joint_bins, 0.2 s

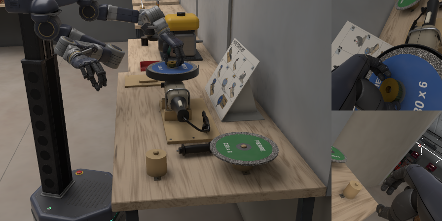R joints -22 60 89 129 -2 -76 -64, 419 -475 250, 47 -33 -82, 67 -48 57, 26, tips 15 26 124, 24 68 125, 7 68 125, -10 40 66, -21 39 59. L joints 19 80 -76 84 55 -71 39, 578 -12 210, 4 -2 -100, -90 42 -4, 51, tips 16 -12 124, 24 -78 125, 5 -78 125, -10 -43 55, -22 -42 51. Torso joints 619. Base. Camera 1011 -1743 738, -24 89 -39, 97 25 -2

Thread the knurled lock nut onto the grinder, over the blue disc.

128 128 128 128 128 129 128 69 128 128 128 128 128 128 128 128 128 128 128 128 128 128 128 126 128 129 120 124 131 128 150 128 129 128 128 126 128 128 127 128 128 129 131 128 129 131 128 128 128 128
